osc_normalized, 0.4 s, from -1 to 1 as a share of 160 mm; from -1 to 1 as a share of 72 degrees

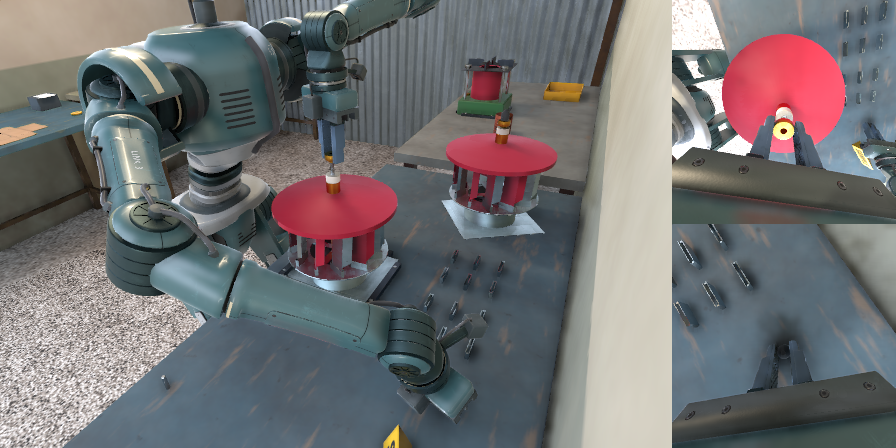R 586 -209 17, 15 40 -90, 94 -35 1, 16. L 283 5 281, 0 -1 -100, 91 -41 1, 27. Base. Camera 663 -596 561, -46 72 -52, 86 51 -6

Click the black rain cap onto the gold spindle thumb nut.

[0.000, 0.000, 0.000, 0.000, 0.000, 0.000, 1.00, 0.001, -0.012, 0.022, 0.000, 0.000, 0.000, 1.00, 0.000, 0.000, 0.000]
